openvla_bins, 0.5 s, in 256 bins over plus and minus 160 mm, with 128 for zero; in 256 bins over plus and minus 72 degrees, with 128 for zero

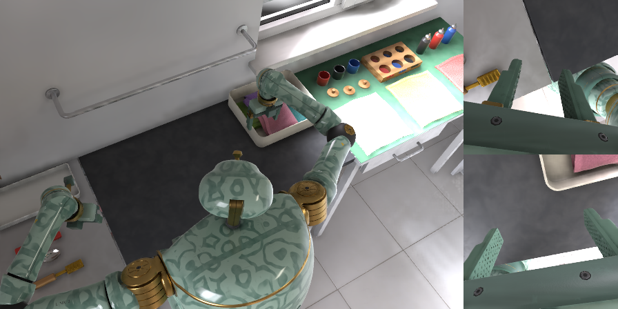R 110 -119 1603, -7 55 83, 88 -36 31, 97. L -424 194 1339, 10 33 94, 99 1 -11, 45. Base. Camera 1451, 6 -56 -83

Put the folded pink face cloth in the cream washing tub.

98 157 94 128 128 128 232 128 128 128 128 128 128 104 128 128 128
